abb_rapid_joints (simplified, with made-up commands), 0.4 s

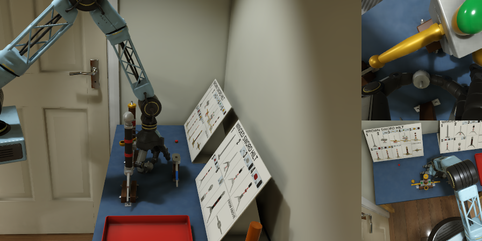R joints 6 40 -2 116 4 24 -50, 631 -82 17, 0 0 -100, 78 62 0, 34, tips 0 -30 157, 30 116 164, 0 27 159, -30 116 164. Torso joints 447. Camera 113 -1361 791, 42 82 -37, 90 -44 4
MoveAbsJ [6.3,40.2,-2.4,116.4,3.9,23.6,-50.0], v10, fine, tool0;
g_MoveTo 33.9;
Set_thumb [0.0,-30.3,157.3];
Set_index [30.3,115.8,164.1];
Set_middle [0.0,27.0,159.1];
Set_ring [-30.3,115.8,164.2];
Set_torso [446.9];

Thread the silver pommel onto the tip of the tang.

MoveAbsJ [6.4,37.8,-2.6,116.5,3.8,26.2,-50.7], v60, fine, tool0;
g_MoveTo 19.4;
Set_thumb [0.0,-22.1,154.1];
Set_index [30.3,103.2,172.5];
Set_middle [0.0,12.8,153.4];
Set_ring [-30.3,103.2,172.6];
